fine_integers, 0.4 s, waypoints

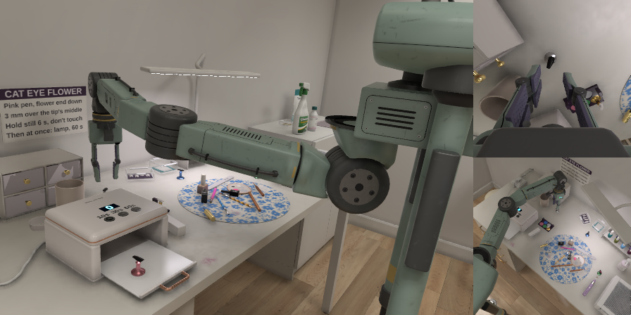R 891 -59 88, -2 0 -100, -64 -77 1, 36. Base. Camera 156 708 458, 39 -88 -28, -90 -42 9
89112,-5909,8752,29460,-10696,-278,3603,0,0,0

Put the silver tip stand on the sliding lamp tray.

90288,-6482,7229,29512,-10803,-89,3605,-13,16,3
